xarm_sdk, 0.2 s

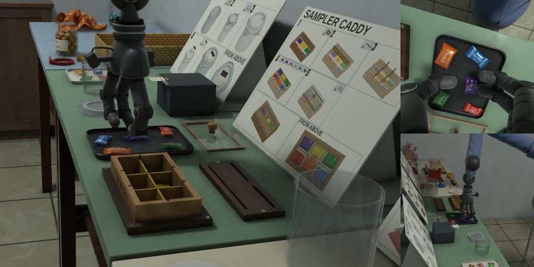R 620 30 30, 1 -3 -100, -49 87 -3, 38, tips 0 -31 159, 15 29 160, -15 30 160. Camera 735 -1021 390, 2 95 -32, 100 0 6
arm.set_servo_cartesian([619.8, 29.7, 29.6, -178.4, -0.5, -150.6])
arm.set_gripper_position(212)
arm.move_thumb(0.0, -30.8, 158.5)
arm.move_index(15.2, 29.2, 159.8)
arm.move_middle(-15.2, 30.0, 160.3)

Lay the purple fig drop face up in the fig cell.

arm.set_servo_cartesian([616.7, 40.9, 21.8, -180.0, -0.2, -152.4])
arm.move_thumb(0.0, -31.5, 158.4)
arm.move_index(15.2, 29.7, 159.9)
arm.move_middle(-15.2, 30.0, 160.0)
